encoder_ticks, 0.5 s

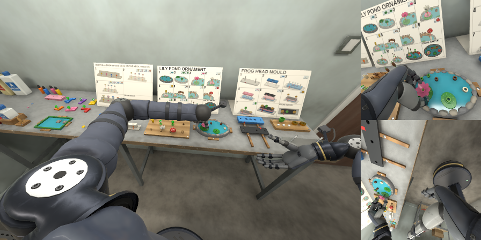R joints 54 29 -40 76 100 -93 117, 557 -62 129, -21 98 -4, -9 -6 -99, 96, tips 15 -12 123, 21 106 124, 4 106 125, -13 107 122, -28 104 102. L joints 72 46 -83 103 35 -82 119, 619 229 52, 27 -23 -93, -63 -78 1, 22, tips 15 -20 124, 15 -70 125, 7 -44 68, -10 -41 60, -22 -40 55. Torso joints 628. Base. Head 35 42. Camera 119 48 546, 61 43 -67, 57 -82 0
2658,2373,1589,2911,3188,993,3379,96,15,-12,123,21,106,124,4,106,125,-13,107,122,-28,104,102,2862,2570,1104,3215,2446,1114,3399,22,15,-20,124,15,-70,125,7,-44,68,-10,-41,60,-22,-40,55,628,0,0,2048,2446,2526

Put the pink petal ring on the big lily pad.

2658,2373,1589,2911,3188,993,3379,96,15,-12,123,21,106,124,4,106,125,-13,107,122,-28,104,102,2847,2566,1100,3207,2431,1126,3406,6,15,-23,124,16,-67,124,7,-44,68,-10,-41,60,-21,-40,55,628,0,0,2048,2446,2526
